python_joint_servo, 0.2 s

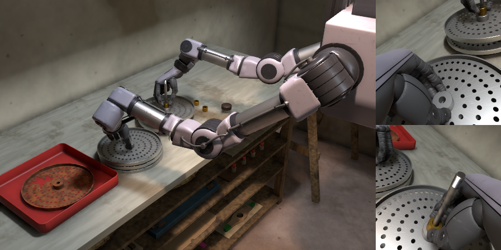R joints 54 -15 46 23 -73 -22, 686 0 83, -18 27 -95, 81 59 2, 13, tips 15 32 124, 22 61 126, 5 59 125, -12 43 56, -28 40 50. L joints 44 11 59 44 -83 -34, 654 252 50, -15 -25 -96, -81 58 -3, 22, tips 14 -26 124, 22 -64 125, 5 -62 124, -11 -40 59, -27 -38 54. Torso joints 459. Base. Camera -219 1122 866, 50 -69 -52, -82 -58 -1
right.servo_j([0.935, -0.259, 0.801, 0.394, -1.266, -0.378])
right.gripper.move(0.013)
right.move_thumb(0.015, 0.032, 0.124)
right.move_index(0.022, 0.061, 0.126)
right.move_middle(0.005, 0.059, 0.125)
right.move_ring(-0.012, 0.043, 0.056)
right.move_little(-0.028, 0.040, 0.050)
left.servo_j([0.772, 0.189, 1.035, 0.772, -1.447, -0.587])
left.gripper.move(0.022)
left.move_thumb(0.014, -0.026, 0.124)
left.move_index(0.022, -0.064, 0.125)
left.move_middle(0.005, -0.062, 0.124)
left.move_ring(-0.011, -0.040, 0.059)
left.move_little(-0.027, -0.038, 0.054)
torso.move(0.459)
base.move(0.000, 0.000, 0.000)

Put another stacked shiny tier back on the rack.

right.servo_j([0.936, -0.259, 0.802, 0.393, -1.268, -0.376])
right.gripper.move(0.000)
right.move_thumb(0.015, 0.031, 0.124)
right.move_index(0.022, 0.062, 0.126)
right.move_middle(0.005, 0.060, 0.125)
right.move_ring(-0.012, 0.043, 0.055)
right.move_little(-0.027, 0.040, 0.051)
left.servo_j([0.779, 0.192, 1.087, 0.770, -1.494, -0.545])
left.gripper.move(0.008)
left.move_thumb(0.017, -0.053, 0.115)
left.move_index(0.021, -0.047, 0.119)
left.move_middle(0.005, -0.052, 0.120)
left.move_ring(-0.011, -0.041, 0.057)
left.move_little(-0.027, -0.039, 0.053)
